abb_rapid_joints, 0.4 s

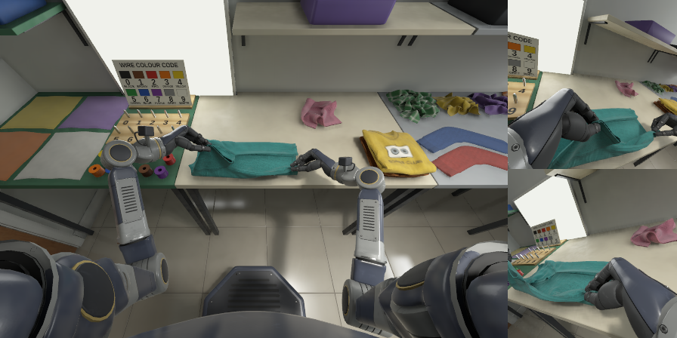R joints 62 11 -47 96 66 -69 -1, 492 -144 821, 5 82 -57, 100 0 9, 0, tips 14 37 125, 20 49 125, 5 49 126, -12 47 122, -27 49 109. L joints 36 20 -17 102 61 -80 13, 510 152 909, 5 -82 -57, -100 0 -9, 0, tips 14 -36 125, 18 -51 125, 4 -49 126, -12 -47 122, -27 -49 109. Torso joints 505. Base. Head 0 55. Camera 105 0 1356, 57 0 -82, 0 -100 0
T_ROB_R: MoveAbsJ [61.7,11.4,-46.6,95.9,66.1,-69.0,-0.5], vmax, fine, tool0;
T_ROB_R: g_MoveTo 0.0;
T_ROB_R: Set_thumb [14.5,36.6,125.5];
T_ROB_R: Set_index [19.9,49.2,125.1];
T_ROB_R: Set_middle [4.7,48.8,126.0];
T_ROB_R: Set_ring [-12.3,46.8,121.9];
T_ROB_R: Set_little [-27.3,49.3,108.9];
T_ROB_L: MoveAbsJ [35.6,19.9,-17.3,101.6,61.3,-79.9,12.9], vmax, fine, tool0;
T_ROB_L: g_MoveTo 0.0;
T_ROB_L: Set_thumb [14.2,-36.0,125.2];
T_ROB_L: Set_index [18.2,-50.5,125.5];
T_ROB_L: Set_middle [4.1,-48.9,126.0];
T_ROB_L: Set_ring [-12.3,-47.4,121.9];
T_ROB_L: Set_little [-27.4,-48.8,109.5];
Set_torso [505.1];
Set_base [0.0,0.0,0.0];
Set_head [0.1,54.9];

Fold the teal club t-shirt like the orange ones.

T_ROB_R: MoveAbsJ [64.2,7.1,-45.7,99.1,64.4,-72.6,-2.2], vmax, fine, tool0;
T_ROB_R: g_MoveTo 0.1;
T_ROB_R: Set_thumb [18.0,64.9,113.7];
T_ROB_R: Set_index [19.5,35.5,119.3];
T_ROB_R: Set_middle [5.0,40.4,121.3];
T_ROB_R: Set_ring [-12.9,46.9,121.1];
T_ROB_R: Set_little [-27.2,49.8,108.9];
T_ROB_L: MoveAbsJ [37.0,17.0,-16.6,105.3,61.5,-82.1,12.6], vmax, fine, tool0;
T_ROB_L: Set_thumb [17.5,-63.4,114.3];
T_ROB_L: Set_index [19.3,-35.5,119.6];
T_ROB_L: Set_middle [4.8,-40.7,121.5];
T_ROB_L: Set_ring [-12.2,-48.0,121.8];
T_ROB_L: Set_little [-27.5,-49.5,109.2];
Set_base [18.1,0.0,-0.1];
